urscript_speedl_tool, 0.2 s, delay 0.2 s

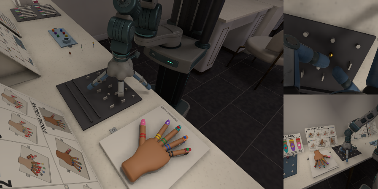R -52 480 503, -3 100 0, 12 0 -99, 13, tips 0 -16 127, 124 0 138, 0 16 127, -124 0 138. Base. Camera 510, 6 70 71, 100 -9 0

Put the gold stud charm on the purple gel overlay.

speedl(in_tool([0.000, -0.001, 0.006, 0.00, 0.00, 0.00]), a=5)
rq_move(234)
set_thumb([0.000, 0.000, 0.000])
set_index([0.000, 0.000, 0.000])
set_middle([0.000, 0.000, 0.000])
set_ring([0.000, 0.000, 0.000])
set_base([0.000, 0.000, 0.00])
